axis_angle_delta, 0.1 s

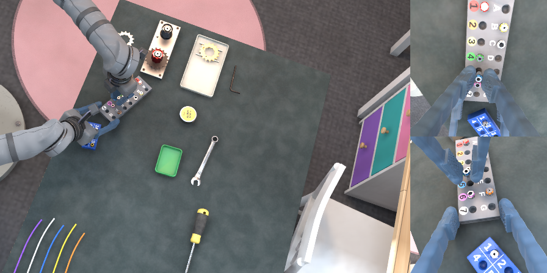R 626 79 23, 27 69 -67, 93 -36 0, 59. L 641 141 49, 0 0 -100, 90 -44 0, 10. Camera 875 -466 1576, 3 37 -93, 91 37 18

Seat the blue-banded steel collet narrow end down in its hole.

right position: 0.0 0.0 0.0; gripper: 5.4
left position: 0.0 -0.1 -0.2; rotation: -0.66 0.73 0.20 0.3; gripper: 0.9
